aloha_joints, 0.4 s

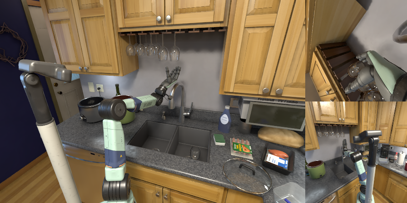R joints -66 19 -34 87 -154 59 -19, 530 331 1441, 15 3 99, 95 25 -16, 96, tips 15 -13 123, 21 106 124, 4 106 125, -13 107 122, -28 101 104. Camera -17 -574 1659, 36 84 -40, 91 -41 -4
[-1.157, 0.339, -0.585, 1.511, -2.693, 1.031, -0.336, 1.00, 0.015, -0.013, 0.123, 0.021, 0.106, 0.124, 0.004, 0.106, 0.125, -0.013, 0.107, 0.122, -0.028, 0.101, 0.104]

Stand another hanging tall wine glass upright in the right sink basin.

[-1.156, 0.364, -0.588, 1.452, -2.679, 0.987, -0.355, 1.00, 0.015, -0.013, 0.123, 0.022, 0.106, 0.124, 0.004, 0.107, 0.125, -0.013, 0.107, 0.122, -0.029, 0.104, 0.102]
